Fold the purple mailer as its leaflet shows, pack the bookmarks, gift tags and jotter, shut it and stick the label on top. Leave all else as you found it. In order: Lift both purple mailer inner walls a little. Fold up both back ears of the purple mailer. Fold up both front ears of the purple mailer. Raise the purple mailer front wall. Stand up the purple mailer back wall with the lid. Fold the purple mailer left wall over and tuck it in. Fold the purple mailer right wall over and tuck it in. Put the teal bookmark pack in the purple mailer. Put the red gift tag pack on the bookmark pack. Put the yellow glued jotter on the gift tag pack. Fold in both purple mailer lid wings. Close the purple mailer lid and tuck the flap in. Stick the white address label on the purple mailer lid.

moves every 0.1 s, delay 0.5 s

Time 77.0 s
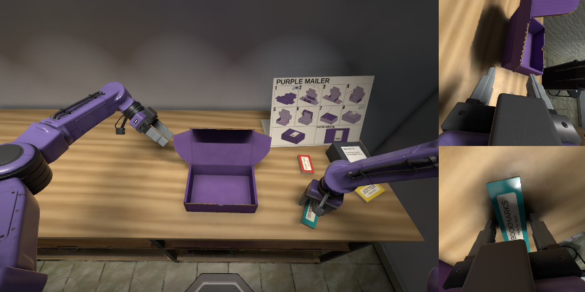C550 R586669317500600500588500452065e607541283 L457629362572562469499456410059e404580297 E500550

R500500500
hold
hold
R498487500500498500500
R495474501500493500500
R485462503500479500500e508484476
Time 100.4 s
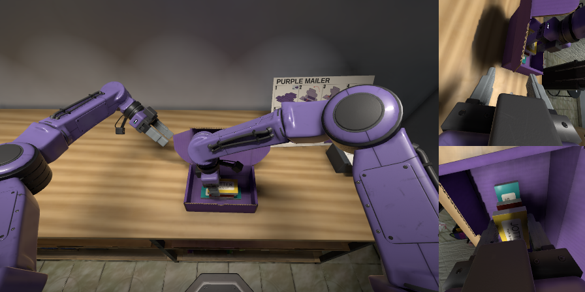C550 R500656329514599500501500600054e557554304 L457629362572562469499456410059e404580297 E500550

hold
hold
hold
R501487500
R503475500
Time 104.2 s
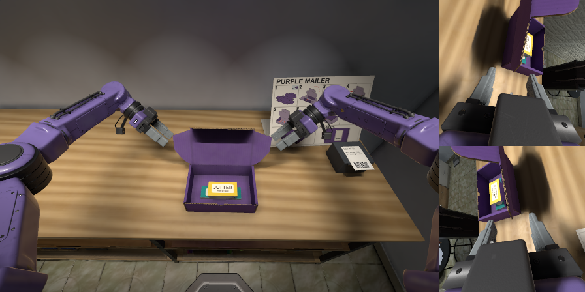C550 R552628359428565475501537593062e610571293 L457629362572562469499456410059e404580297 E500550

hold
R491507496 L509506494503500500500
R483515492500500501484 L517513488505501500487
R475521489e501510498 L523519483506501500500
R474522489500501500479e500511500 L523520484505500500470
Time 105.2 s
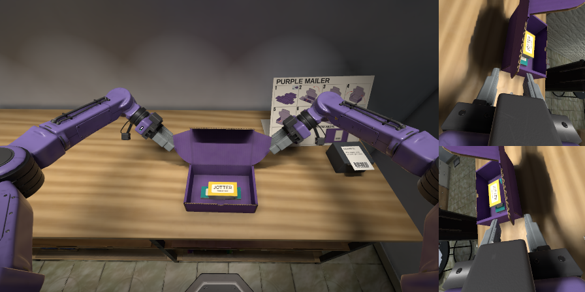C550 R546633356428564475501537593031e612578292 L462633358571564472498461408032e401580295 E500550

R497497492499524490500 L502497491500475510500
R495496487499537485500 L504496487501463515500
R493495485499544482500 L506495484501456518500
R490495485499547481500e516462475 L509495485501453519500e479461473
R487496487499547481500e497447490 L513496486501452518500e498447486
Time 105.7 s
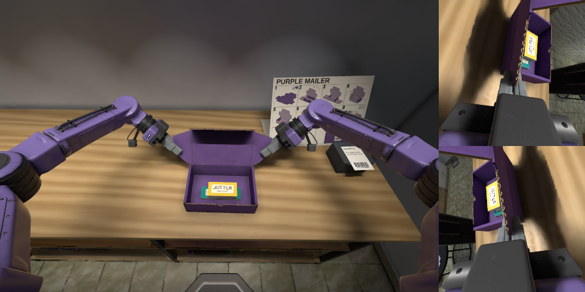C550 R541637354427565477503537593006e612581292 L466637355571565474500463407006e399582293 E500550

R484496489499546482500e471425506 L516497489501454517500e525425501
R483497491499544483500e441405515 L516498491501455517500e556404511
R485498493500543484500e418406518 L514500494500456517500e583403514
R486499496500544484500e404422516 L512501496500455517500e599419512
R486500498500543484500e402447514 L511502498501456517500e602443509
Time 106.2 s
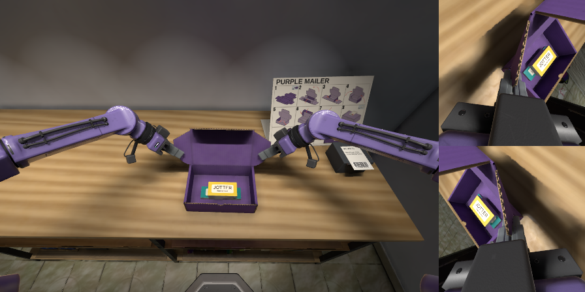C550 R539635350443581515561529573006e623570281 L468635351557581513559471424006e386571282 E500550

R485500500500541484500e407468511 L512502499501458516500
R489500501501528490500 L508502501501472511500
R497500502501503499500 L500502502500497501500
R506501502501480509500 L491503503499520492500
R512501502501465514500e581526491 L486503503499535486500
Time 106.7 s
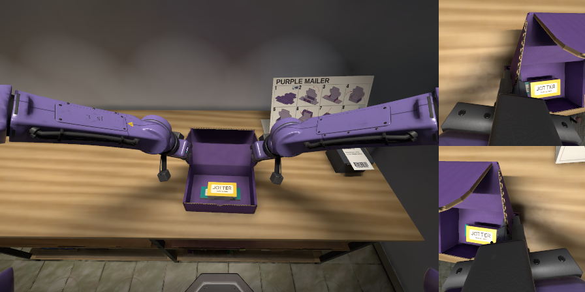C550 R533634346487591540598507517006e599535285 L475634347515591539598493479006e409535284 E500550

R514501502501460516500e592542487 L484503502499541484500
R513502504500459516500e587556485 L481502501499542484500
R512502505500464514500e570559484 L477501499499541484512
R509501504501476509500 L468499494500538485500
R505501502 L461497493500538485517
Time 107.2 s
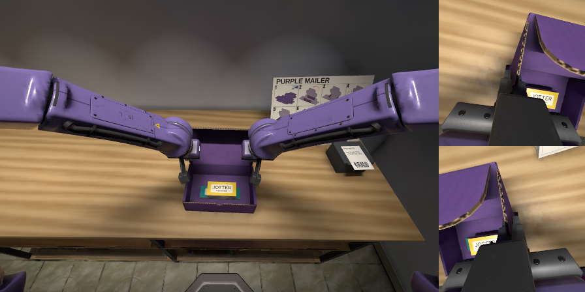C550 R532634346497591541600502503006e581527287 L476633346505591541600498493006e427527285 E500550

L462500502499541484500
R500500500500499500500 L469504514498546484504
L483508526498549484500
L499508530498547484508
L517506524500535482500
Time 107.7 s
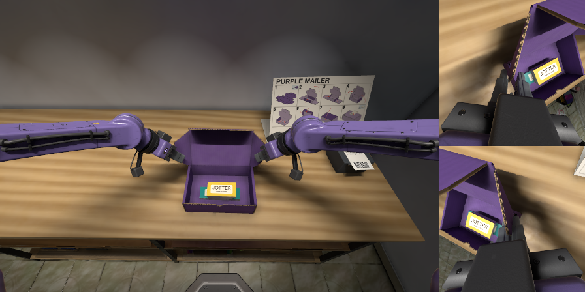C550 R536634347460586530584521551006e614548281 L466634345546585524575477439028e389552277 E500550

L531504514501520481505
Re500500500 L539502503501506481500e516525514
L543500496500498483509e505520504
L542499494500496489500
L541499495500497494493
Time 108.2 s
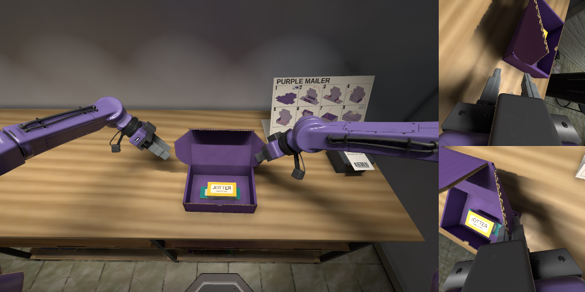C550 R537634347459586529583522552006e616550280 L457636352567572482515463408040e390570284 E500550

L535500498
L528501501500499499470
L518501503
L511501503500499500483
L507501502
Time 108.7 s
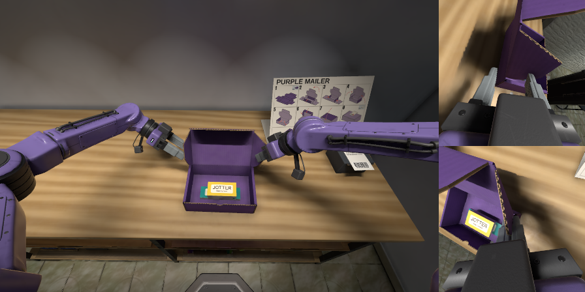C550 R537635347459586530583521552006e616550281 L474637354580554476498463407054e399580293 E500550

hold
hold
L505501500500500500497
hold
hold
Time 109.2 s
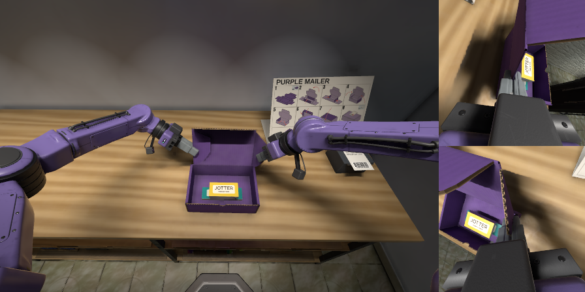C550 R538635347461587530583520551006e616549281 L482637355581553477498463407005e402581296 E500550

L504501500500499500507
L504501499
L502500497
L497499496500500501520
L485498495
L471499494501501503540
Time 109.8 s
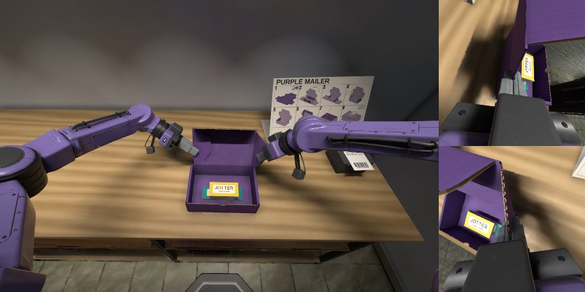C550 R538635347461587530583520551006e616549281 L482637355581553477498463407004e403581296 E500550

L461504489506502509527
L461511481512503516504
L474520469519505524500e472477475
L490525462524506529497e476474475
L504525463524506527500
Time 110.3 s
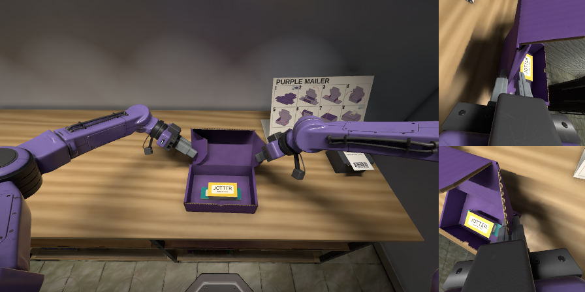C550 R537635347459586530583521552006e615550281 L480637353581554477498463407034e401580295 E500550

L510521470521505522497
L508513482513503513500
hold
hold
hold
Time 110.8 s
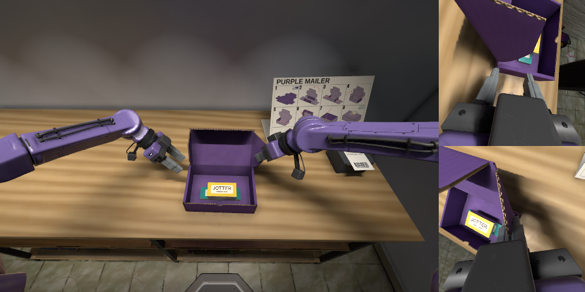C550 R537634347459586530583521552006e616550281 L469643342560579489501485401045e390572285 E500550

L500501500
L501506501
R499501500500500500514 L501512502500501501500
L501515502
R501500498501499500500 L501514501
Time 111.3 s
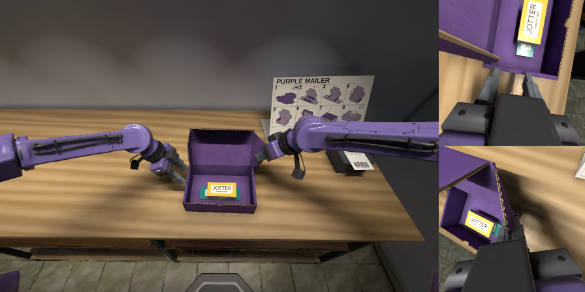C550 R537634347459586530583521552006e616550281 L471648336547588499498500400044e389566283 E500550

R513498490504493502500 L500510500500500500500
R524496482507484505506
R531498487507474509500
R532501498504466511504
R528505513501458512500
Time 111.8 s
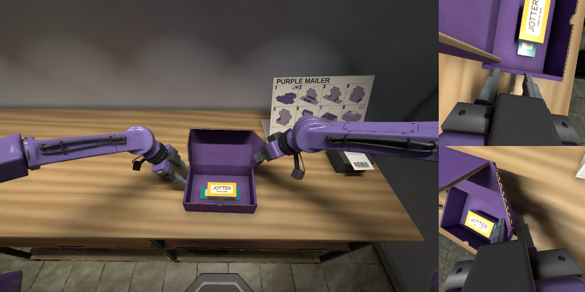C550 R537635347459586530583521552020e616550281 L472651337547589499497500400044e390567285 E500550

R519506525499451511507
R502505529500453513500e467524555
R485504528501462516507e462526554
R469504518501477519500
R459502508502492520508
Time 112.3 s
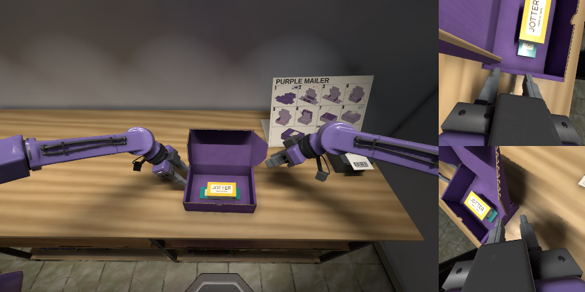C550 R547634344443580520560524577030e627562271 L471651338547588499498500400044e390568286 E500550

R455501500501501517500
R455499498501503511497
R459499499
R465501503500501502474
R474501505
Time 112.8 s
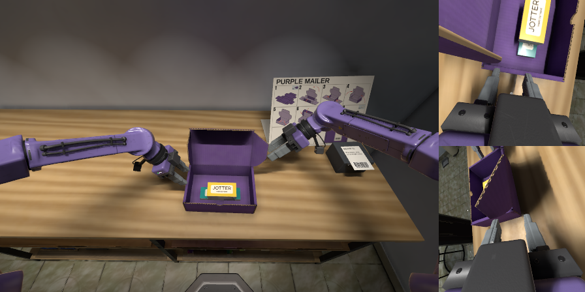C550 R544636353426565482504530595052e617573288 L472652337548588499498500400044e390568285 E500550

R484502505500501500482 L500507500
R490503503
hold
hold
R492503501500500500497
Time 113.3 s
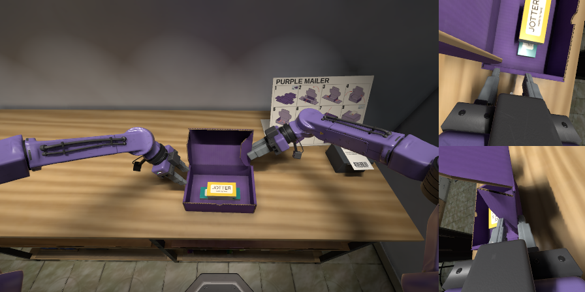C550 R527636353418555484502530595024e612578293 L471652337548588499498500400044e390568286 E500550

hold
hold
R492504501499502499505
R492504501499502499500
R494504499
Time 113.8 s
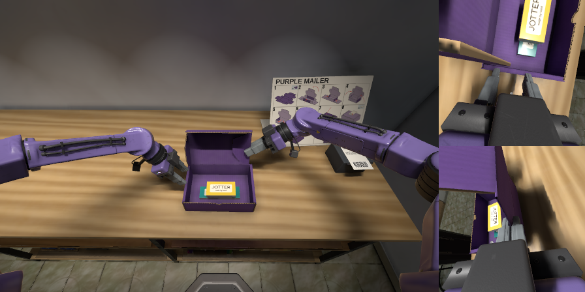C550 R526636354418554485502529596006e610578294 L470652338547588500498500400044e390568286 E500550

R496503496500501499519
R505503494
R524500495500501498521
R539494496500498493500
R548486497500496484514
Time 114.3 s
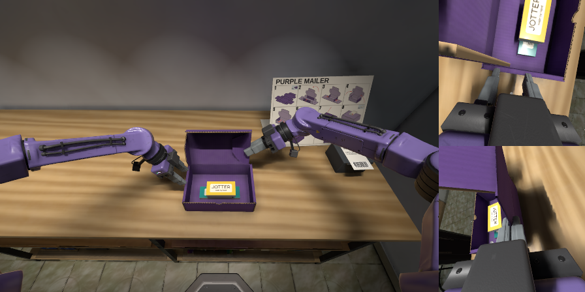C550 R525636354417554485502529596006e610578294 L470652338547588500499500400044e390568286 E500550

R541474498501492471500e500460495
R529462499501489457522e481445506
R503461501502486448500e453436521
R475468504503486444509e422436532
R454480505503488452500e407451534
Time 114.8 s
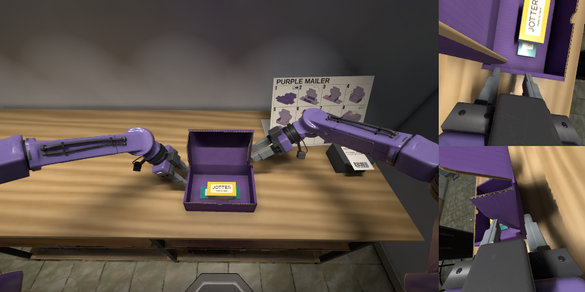C550 R533635351420558484502529596059e614576291 L471652337547588500498501400044e390568286 E500550

R443489505503491465503e410470527
R444496504502495479500e427488518
R450500503
R464502502
R480502502
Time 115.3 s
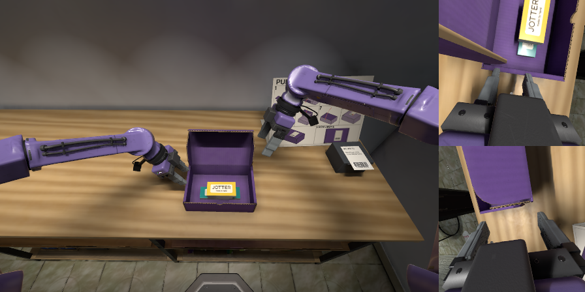C550 R537621351474594478503524597091e603555295 L471652338547588500498501400044e390568286 E500550

R493501502
hold
hold
hold
hold
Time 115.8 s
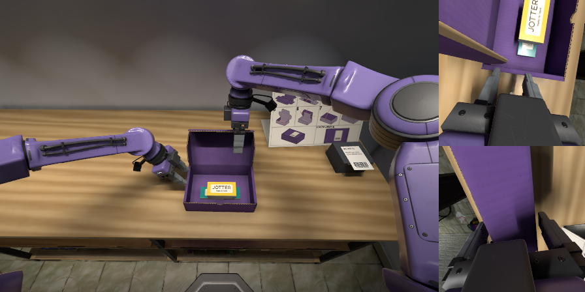C550 R516620352500598479503521598094e573548303 L472652337548588500498501400044e391568286 E500550

R501501502
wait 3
R499500495499499500500
R498498486
R498496472499498500500
R499495461
R499498453496499500500e519485488
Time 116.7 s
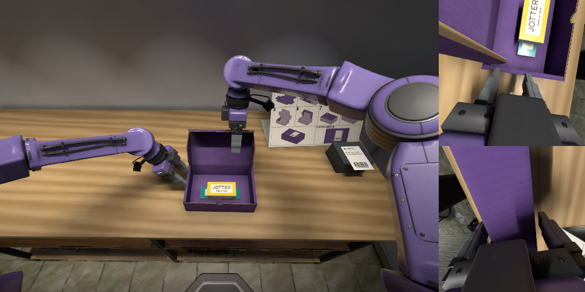C550 R515620352500598480502520598094e571548303 L471652337548588500498501400044e390568286 E500550

R499503450492500500500e516492492
R499508453488500500500
R499513457486500500500
R500516471487500500500
R500517486491500500487
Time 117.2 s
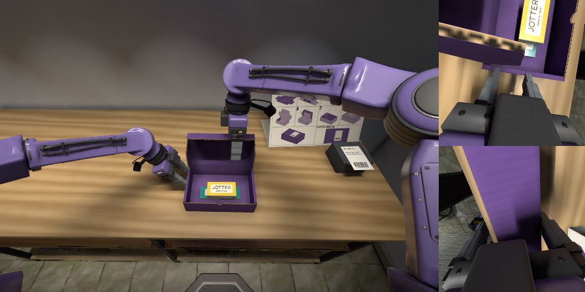C550 R515618342500598479501521598094e575544301 L471652337548588500498501400044e390568286 E500550

R500518498500500500500
R500518502509500500491
R501519502519500500500
R501518501526500499496e510484488
R501519500530500499500
